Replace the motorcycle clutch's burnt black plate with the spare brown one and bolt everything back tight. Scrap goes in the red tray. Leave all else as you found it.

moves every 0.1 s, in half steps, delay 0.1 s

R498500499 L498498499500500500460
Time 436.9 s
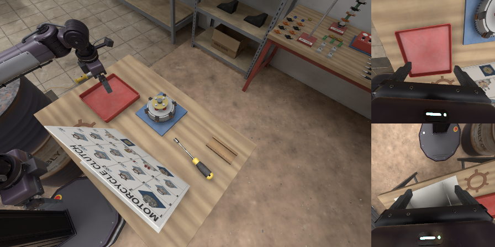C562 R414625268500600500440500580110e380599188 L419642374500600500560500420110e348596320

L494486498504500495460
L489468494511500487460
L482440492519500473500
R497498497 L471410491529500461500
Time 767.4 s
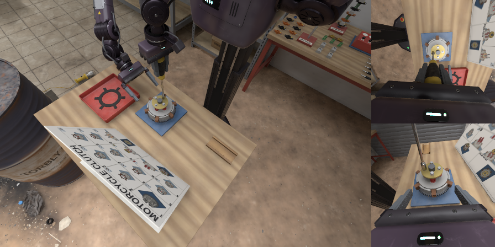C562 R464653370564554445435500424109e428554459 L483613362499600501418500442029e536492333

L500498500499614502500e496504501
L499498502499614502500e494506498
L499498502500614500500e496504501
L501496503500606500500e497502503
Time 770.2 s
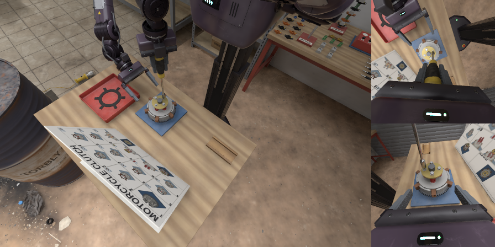C562 R464653370564554445435500424109e428554459 L482611363500600500586500552029e530516313

L503500499500386500500e500500500
L503498499499392502500e500498500
L503500499499432502500
L504504499
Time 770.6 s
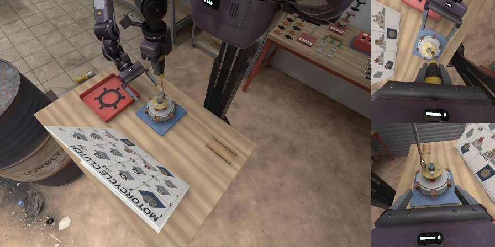C562 R464653370564554445435500424109e428554459 L482611363500600500528500596029e531516313

L504506499
L504506501
L504504499500500500500
hold
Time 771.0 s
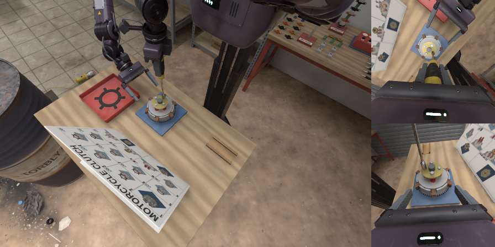C562 R464653370564554445435500424109e428554459 L482612363500600500518500598029e530517312

hold
hold
L504498501498546499500e498484512
L503498503498594499500
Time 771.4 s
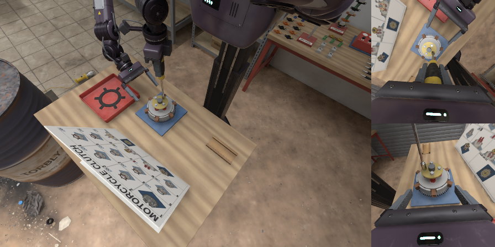C562 R464653370564554445435500424109e428554459 L482613362500600500518500598029e530517312

L505498504498610499500e502468521
L506498502498610499500
L506498502500612500500e506466521
L506498500500612500500
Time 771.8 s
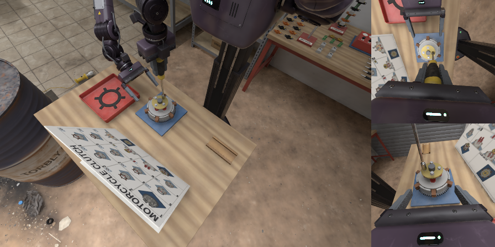C562 R464653370564554445435500424109e428555459 L482613363500600500582500558029e531511316

L506498500497612501500
L506498500497610501500e504470527
L504498499498610499500
L504498499497610501500e505468531
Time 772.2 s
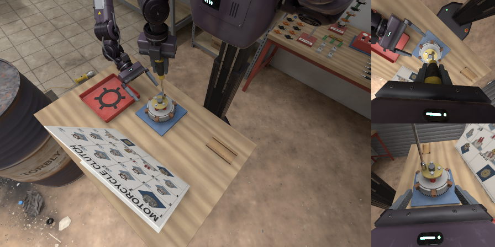C562 R464653370564554445435500424109e428555459 L483613363499600500597501477029e533504320

L505498497497612501500
L505498497497612501500
L503498497497612501500e506472533
L503498497499610502500
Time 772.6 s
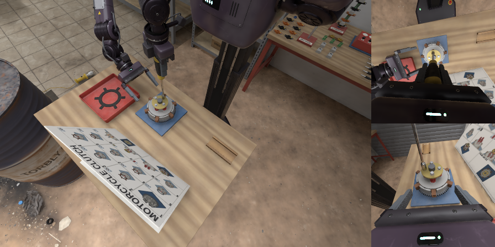C562 R464653370564554445435500424109e428554459 L483613363499600500538500407029e535496328

L501498496499612502500e507476538
L501498498497612501500e504484528
L503498499497612501500e500494513
L501498498499610502500e499500504
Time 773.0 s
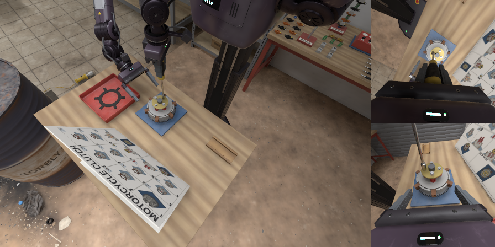C562 R464653370564554445435500424109e429555459 L483613362500600500455500411029e536492333

L501498498499610502500e497504497
L501496498499602502500
L501488498499556502500
L502482501499502502500
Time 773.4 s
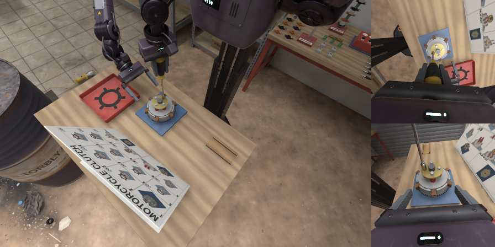C562 R464653370564554445435500424109e428555459 L483613362500600501406500466029e536491334

L504486501499448502500
L506496502502408501500
L506500502502392501500
L504498501500392500500
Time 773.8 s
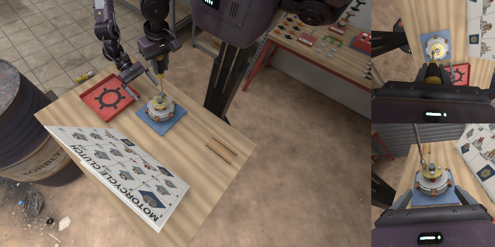C562 R464653370564554445435500424109e428555459 L483611362499600500424499435029e537493330

L503498503501392498500
L505498504500390500500
L505498504500390500500e491528476
L503500503502390501500
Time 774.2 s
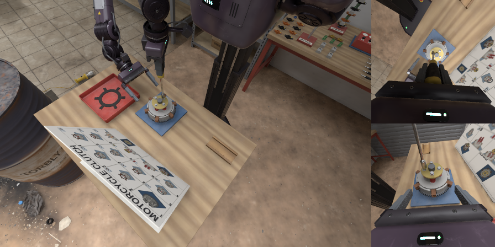C562 R464653370564554445435500424109e428555459 L483611362499600500497500400029e535499323

L501500503500392500500
L502498501500390500500e488528484
L501498503500390500500
L501498503500392500500
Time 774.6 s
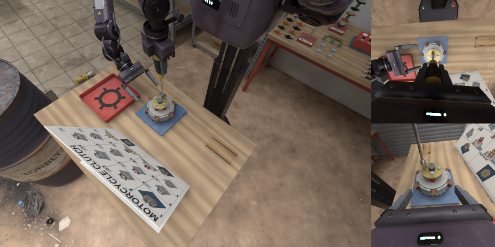C562 R464653370564554445435500424109e428554459 L483611363499600500572500431029e533506318

L501500503500392500500e490530486
L502500501500390500500e494520492
L502498501500390500500e494518494
L502498501500390500500
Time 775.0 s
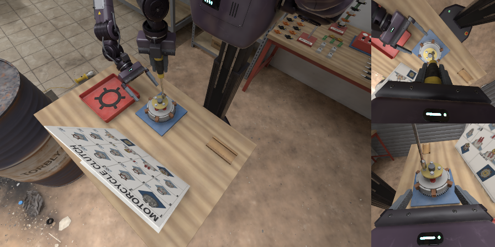C562 R464653370564554445435500424109e428555459 L482611363500600500600500507029e531511315

L503498499500390500500e494528487
L501500498500390500500e497512495
L501498498500390500500e498504499
L503498499500398500500
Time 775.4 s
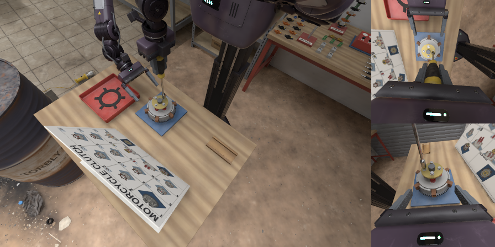C562 R464653370564554445435500424109e429555459 L482611362500600500553500585029e530516313

L504502499502436501500
L504504499
L504506501500496500500
L504508501e496498507
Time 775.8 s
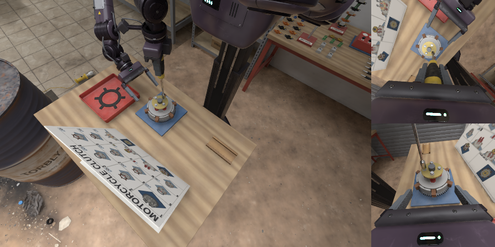C562 R464653370564554445435500424109e429555459 L482612362500600501517499599029e530519311

hold
hold
hold
hold
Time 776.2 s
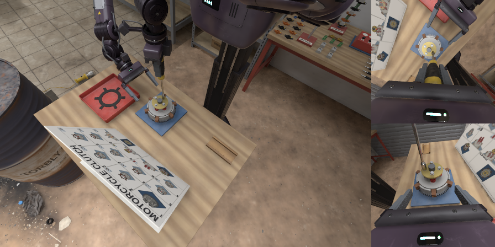C562 R464653370564554445435500424109e429555459 L482613362500600500516500599029e530518311

hold
hold
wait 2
L506498502500548500500
L506498502500594500500
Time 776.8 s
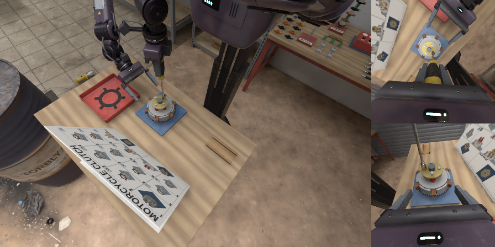C562 R464653370564554445435500424109e429555459 L482613362500600500516500599029e530518311

L506498502498610499500e500468519
L506498502498612499500
L506498502498612499500
L506498500498610499500e503468522
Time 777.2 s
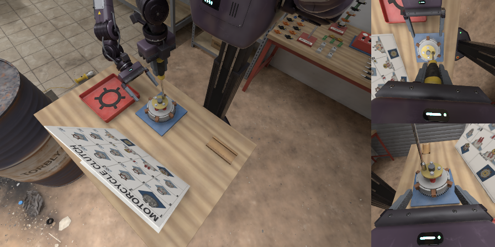C562 R464653370564554445435500424109e428554459 L482613363500600500581500559029e531513314

L506498500500612500500
L506498500500612500500e507466525
L506498500498610499500
L506498500497612501500
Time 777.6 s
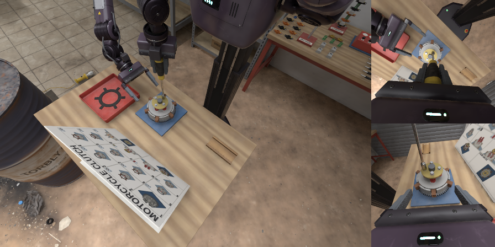C562 R464653370564554445435500424109e428555459 L483613363500600501595500468029e533504320

L507498498497612501500
L505498497498612499500e505470529
L503498497500612500500
L503498497500610500500e506470535
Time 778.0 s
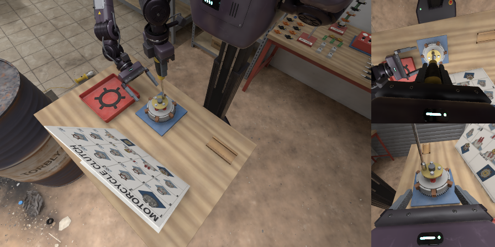C562 R464653370564554445435500424109e428555459 L483613363499600500547501412029e534499324

L503498499497610501500
L504498499497612501500
L503498499499612502500
L501496496500612500500e502492513
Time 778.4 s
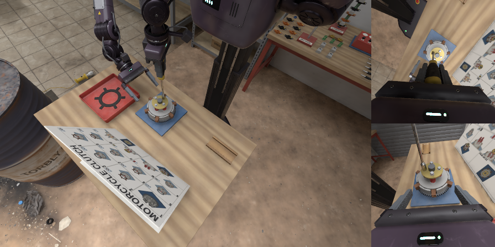C562 R464653370564554445435500424109e428554459 L483613362500600500466500406029e535493332

L501496498500610500500e498504499
L501496498500602500500e497504497
L503490499500556500500e501504492
L504484501499502502500e504506482
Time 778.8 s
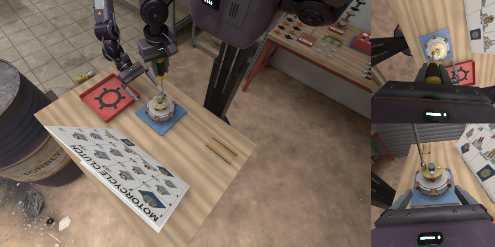C562 R464653370564554445435500424109e428555459 L483613362500600501406500466029e536493332

L506486502499448502500
L506494502500408500500
L504498501502392501500
L504500501502392501500
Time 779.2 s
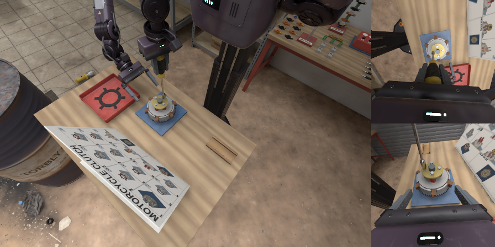C562 R464653370564554445435500424109e429555459 L483611362499600500431500427029e536497325

L505500504500392500500e489526475
L505498504500390500500
L503498503500390500500
L503498503500392500500e489530482
